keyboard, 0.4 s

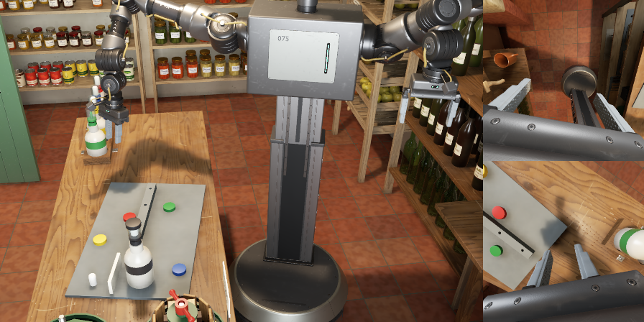R -454 989 1634, -10 99 -13, -78 0 63, 39. L 493 683 1230, 0 100 0, -99 0 15, 110. Base. Camera 1187, 0 55 83, 100 -1 0

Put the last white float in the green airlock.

R> d9 f19 s96 k3 q3 j3
